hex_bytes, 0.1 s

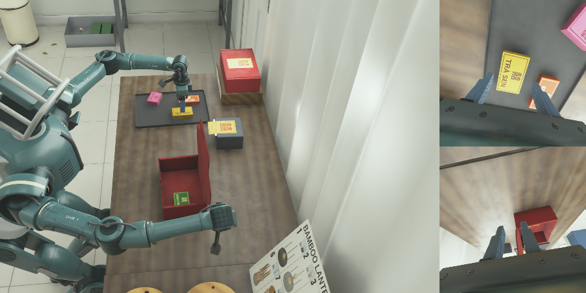R 18 1177 837, -10 85 52, -99 -1 -17, 30. L -126 1273 1539, 0 100 0, -15 0 99, 71. Base. Camera 1341, 2 71 71, 100 -3 0

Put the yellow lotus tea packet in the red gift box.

800800800800800800BAA8017F08998008008005BA800800800
